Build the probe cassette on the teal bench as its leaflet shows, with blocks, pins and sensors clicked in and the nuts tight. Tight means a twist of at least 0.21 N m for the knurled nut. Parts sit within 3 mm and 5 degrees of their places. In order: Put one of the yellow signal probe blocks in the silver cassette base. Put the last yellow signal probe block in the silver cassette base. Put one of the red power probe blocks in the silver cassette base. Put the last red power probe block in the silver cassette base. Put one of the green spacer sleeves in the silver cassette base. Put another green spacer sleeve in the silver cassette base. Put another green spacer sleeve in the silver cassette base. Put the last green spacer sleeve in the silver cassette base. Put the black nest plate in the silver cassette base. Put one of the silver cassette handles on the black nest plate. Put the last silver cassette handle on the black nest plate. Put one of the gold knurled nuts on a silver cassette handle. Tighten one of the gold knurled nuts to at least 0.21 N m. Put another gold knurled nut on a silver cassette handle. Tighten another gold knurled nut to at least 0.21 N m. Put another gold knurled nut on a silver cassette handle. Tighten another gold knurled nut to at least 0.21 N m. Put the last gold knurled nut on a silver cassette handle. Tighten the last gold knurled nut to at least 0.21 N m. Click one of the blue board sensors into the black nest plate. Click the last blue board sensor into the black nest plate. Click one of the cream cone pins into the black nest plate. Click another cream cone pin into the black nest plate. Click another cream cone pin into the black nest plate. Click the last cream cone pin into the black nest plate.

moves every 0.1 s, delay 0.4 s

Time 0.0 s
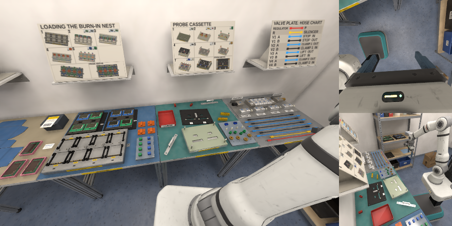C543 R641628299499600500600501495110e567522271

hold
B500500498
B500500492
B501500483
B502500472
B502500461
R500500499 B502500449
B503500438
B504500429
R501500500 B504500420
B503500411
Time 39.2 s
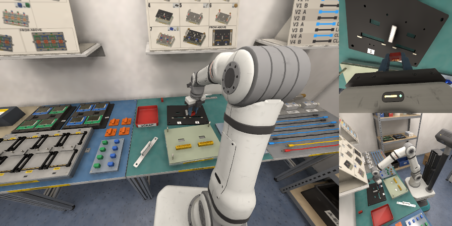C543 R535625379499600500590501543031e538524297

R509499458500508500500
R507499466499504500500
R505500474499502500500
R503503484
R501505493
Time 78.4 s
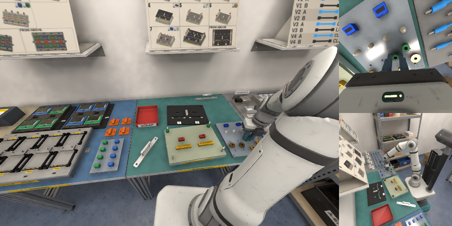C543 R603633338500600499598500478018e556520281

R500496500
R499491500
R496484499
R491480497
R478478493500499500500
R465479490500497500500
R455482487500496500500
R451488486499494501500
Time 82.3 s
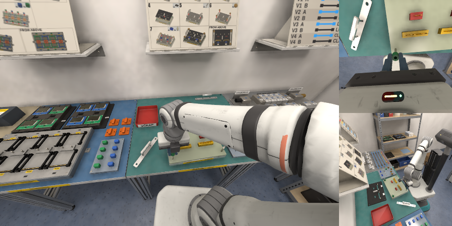C543 R503617308501600499599500517018e554520242

R500506500
R500505500
R500506500
R500506500
R500506500
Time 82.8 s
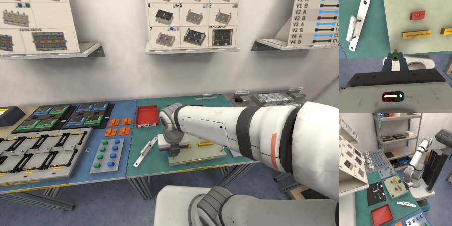C543 R503620308501600499599500517018e553520243

R500505500
R500505500
R500506500
R500506500
R500506500
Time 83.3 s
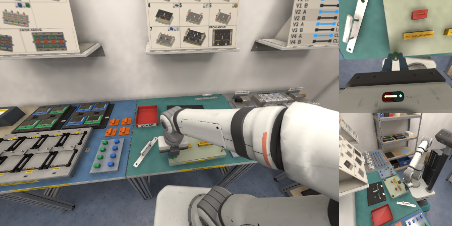C543 R503623308501600499599500517018e551519245

R500505500
R500505501
R500506501
R500505500
hold
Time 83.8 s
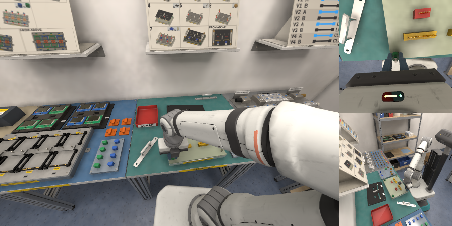C543 R503627308501600499599500517018e550519246

hold
R500500500500500500510
R500500500500500500509
hold
hold
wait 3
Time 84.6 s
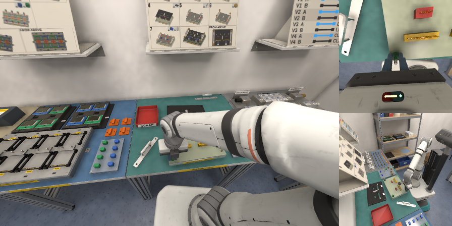C543 R503629308501600499599500517018e549519248

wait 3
R500493500
R500484500
R500474500
R501469501
R509472503
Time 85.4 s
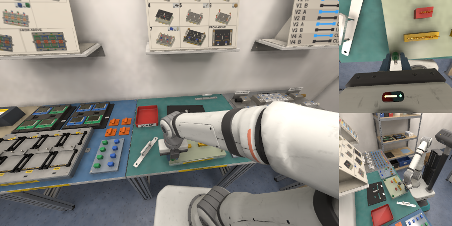C543 R503629308501600499599500517027e549519248

R518479506
R532490510
R544500513500500500505
R551505515
R554506517
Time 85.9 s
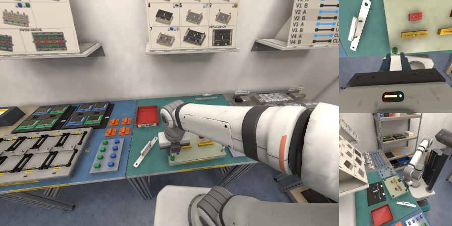C543 R505617309500600499599500517027e554520241

R555507517
R556507517
R556506517
R556507517
R555507517
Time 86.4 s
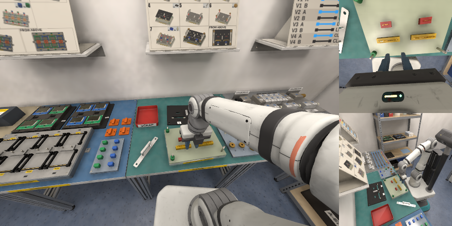C543 R524615315499600499599501517032e545521233

R555507517
R556507517
R556507517
R555507517
R555507517
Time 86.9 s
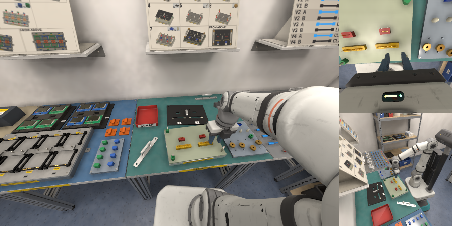C543 R555619325499600499599502517032e535518246

R554507517
R553508516
R548508515
R543508513
R534508511
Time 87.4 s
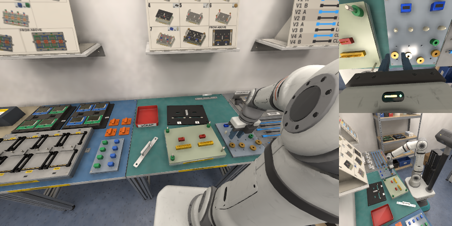C543 R583622334499600499599501517032e542517266

R526508509
R517507506
R509506503
R504503501
hold
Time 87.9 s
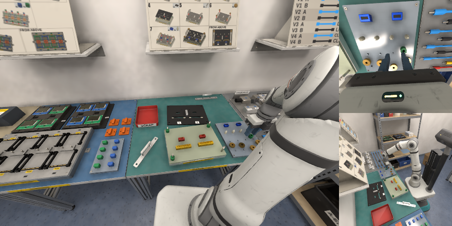C543 R606626341499600499599501517032e556521281

hold
hold
R500506500
R500511500501500500500
R500512500
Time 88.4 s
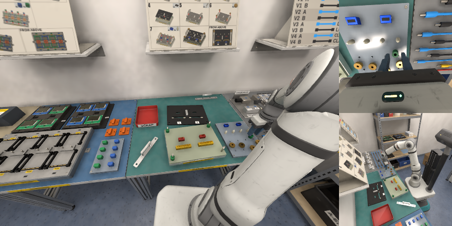C543 R611628343500600499599501517032e559522284

R500509500
hold
R500502500
hold
R500500500500500500468
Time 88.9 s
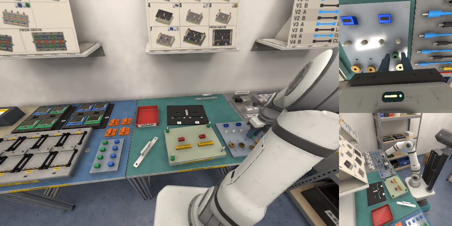C543 R611631343500600500599500517032e560522285

hold
hold
hold
hold
hold
hold
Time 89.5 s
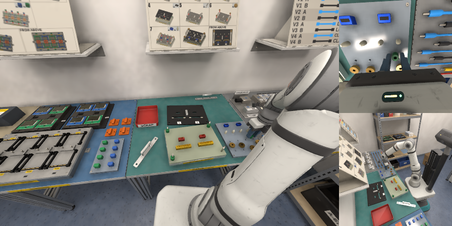C543 R611633343500600500599500517021e561523286

hold
R500496500
R499491499
R496485498
R492482496
R481479491
R470479485
R461481481
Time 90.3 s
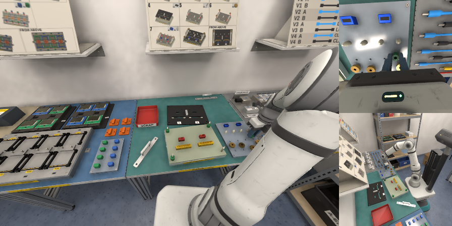C543 R611632343500600500599500517019e560522285

R456485479
R454487478
R454489478
R455490478
R456491479
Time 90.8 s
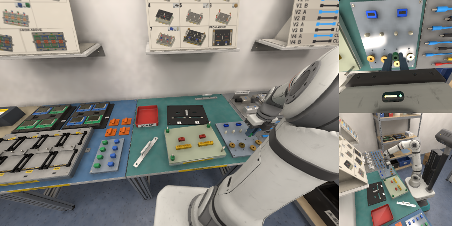C543 R600621337500600500599500516019e549518273

R460492481
R466493484
R473496488
R479500490
R487504494
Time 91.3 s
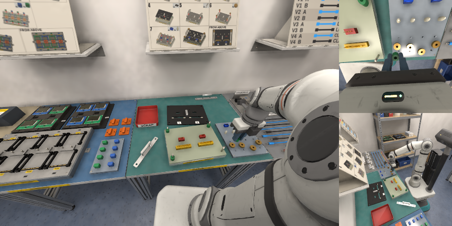C543 R578616326500600500599500517019e534518252

R494505497
R498504500
hold
hold
hold
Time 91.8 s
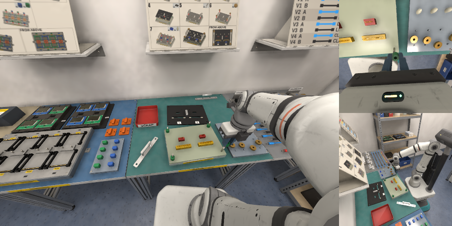C543 R563614319500600500599500517019e530520240

R500501500
R499503500
R499504500
R500504500
R500505500
R500505500
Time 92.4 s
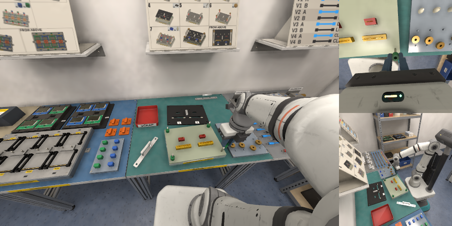C543 R563616319500600500599500517019e531520241

R500505500
R500506500
R500506500
R500506500
R500506500
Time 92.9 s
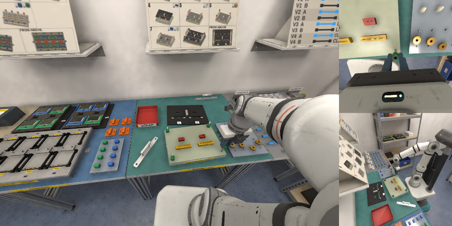C543 R562618319500600500599500517019e531519241

R500506500
R500505500
R500505500
R500506500
R500506500
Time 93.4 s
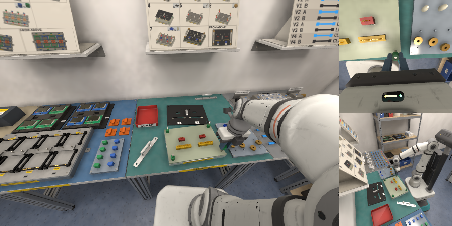C543 R562622319500600500599500517019e532519243

R500506500
R500506500
R500506500
R500505500
R500505500
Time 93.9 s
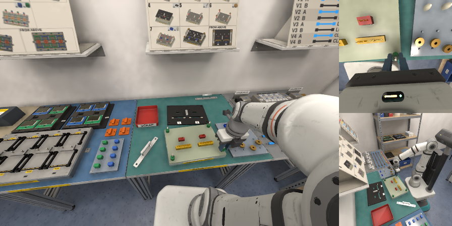C543 R562625319500600500599500517019e533519245

R500506500
R500505500
hold
hold
R500500500
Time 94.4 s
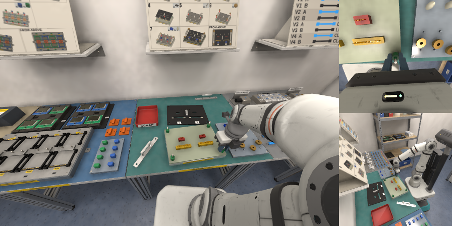C543 R562628319500600500599500517019e533518247

hold
hold
hold
R500500500500500500510
R500500500500500500508
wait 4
R500493500
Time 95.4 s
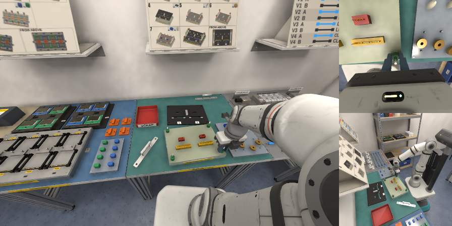C543 R562629319500600500599500517025e534518247

R500485500
R499480502
R496481507
R491487519
R486493531
R481498542500502500500
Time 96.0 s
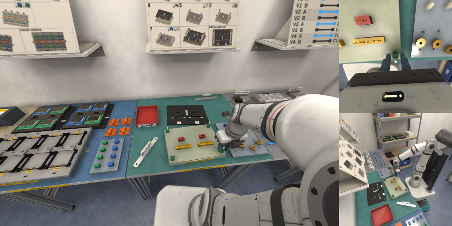C543 R562626319500600500599500517027e533519246

R478500548500503500500
R476501551500503501500
R476501552500503501500
R475500551501503500500
R475500551501503500500
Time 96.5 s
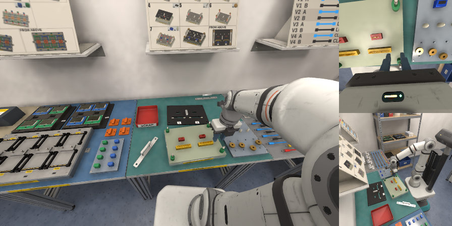C543 R558620328500600500599500516027e537518251

R476501551501503501500
R477501552500503501500
R476502551500503501500
R477504550501503500500
R480508544501502500500
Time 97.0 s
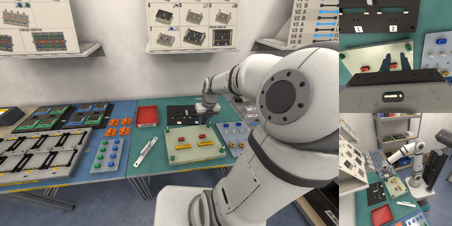C543 R544620357501600499599499510027e540518276

R483513537501502500500
R488517527
R492518517
R496515508
R499510503
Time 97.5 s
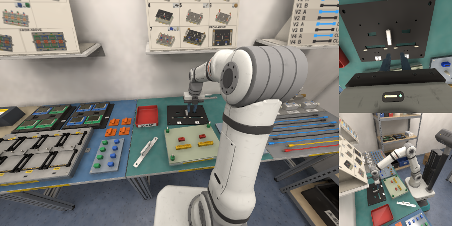C543 R532621383500600499600500505027e537525299

R500505501
hold
hold
hold
R500504500
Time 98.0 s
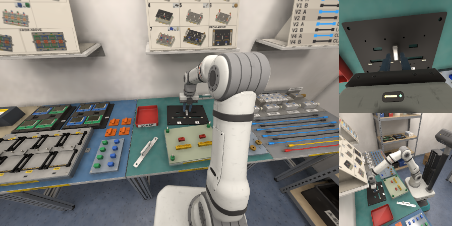C543 R527629391500600499600500504027e535529309

R501508500
R501511500
R500512500
R500510500
R500506500
R500502500
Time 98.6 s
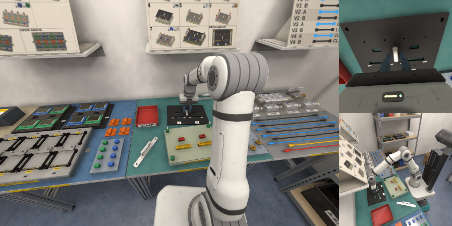C543 R527631391500600500600500504027e535530310

hold
R500500500500500501474
hold
hold
hold
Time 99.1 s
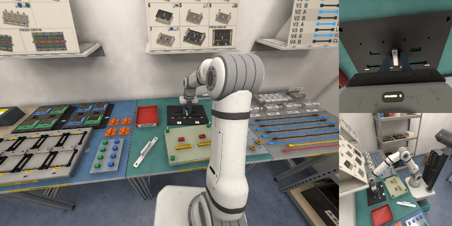C543 R528635391500600500600500504027e535531312

hold
hold
hold
hold
R500493500
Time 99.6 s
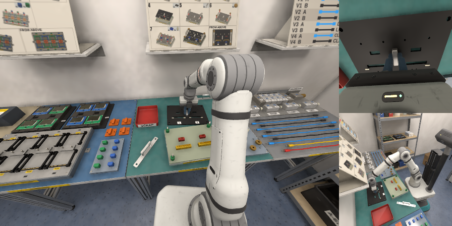C543 R528635391499600500600501504014e535531312

R500485500
R500471498
R500459494
R500454485500499500500
R501457474500497500500
R501469460500496500500
R501482450500497500500
R501492445500497500500
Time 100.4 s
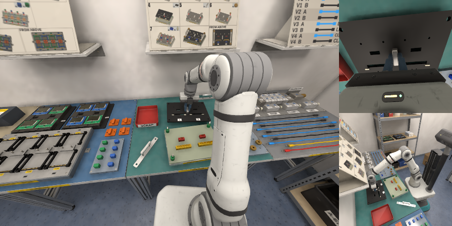C543 R528626390499600499600501504014e535528307

R501497444500496500500
R501499443500496500500
R501499444500497500500
R501499449499497500500
R500499456499497500500
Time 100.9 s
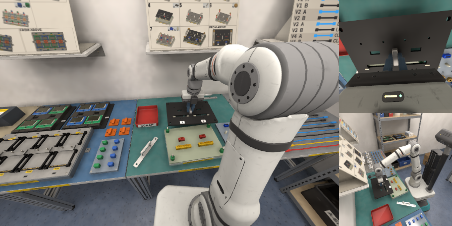C543 R528613372499600500600501509014e537520284

R500500464
R501500471
R501501481
R500502489
hold
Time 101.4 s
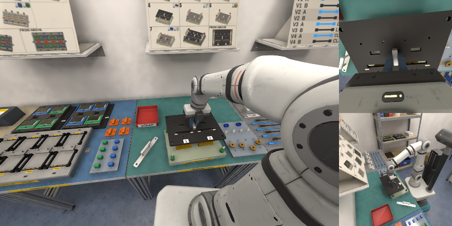C543 R529613342499600500599501516014e539517258

hold
hold
R500499500
R500501500
R500503500
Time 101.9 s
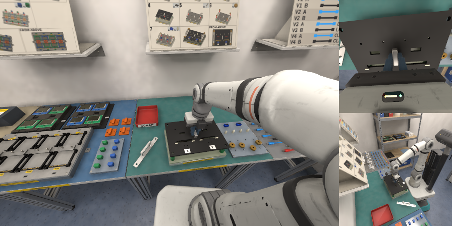C543 R529615333499600500599501516014e541518250

R500503500
R500503500
R500503500
R500503500
R500502500
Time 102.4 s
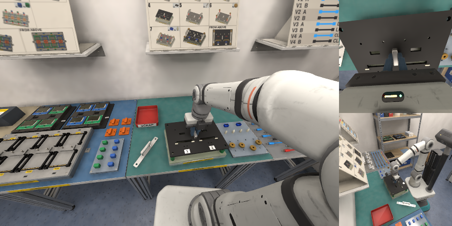C543 R529616333499600499599501516014e540518250

R500503499
R500503499
R500503500
R500503500
R499504500
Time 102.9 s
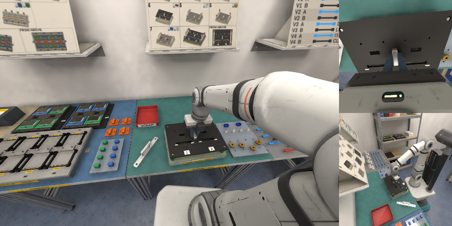C543 R529619333499600500599501516014e540518252

R500504500
R500503500
R500503500
R500502500
hold
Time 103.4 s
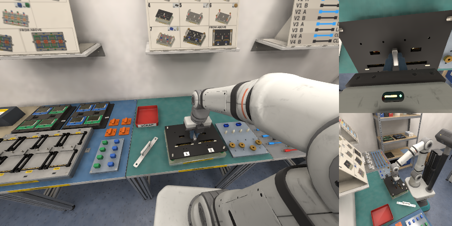C543 R529622333499600499599501516014e540517253

hold
R500498500
hold
hold
hold
R500500500500500500510
R500500500500500500507
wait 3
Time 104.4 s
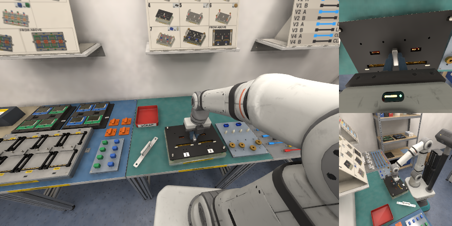C543 R529623333500600500599501516014e540517255

hold
R500493500
R499485499
R494480499
R487480498500501500500
R474488496500505500500
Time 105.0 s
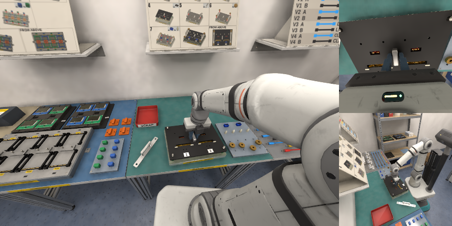C543 R529623333499600500599501516021e540517255

R462497493500510500503
R453505492499515500500
R450508492499518501500
R449509491500520501500
R449509491500520501500
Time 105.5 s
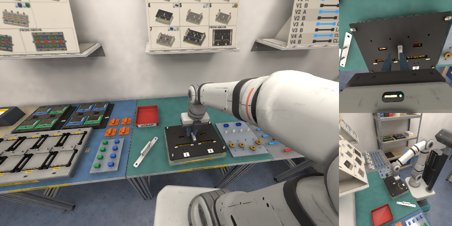C543 R524615332500600500599500513021e541518250

R448509491500520501500
R449510491500519501500
R452510491500518501500
R457509493500515501500
R465509494499511501500
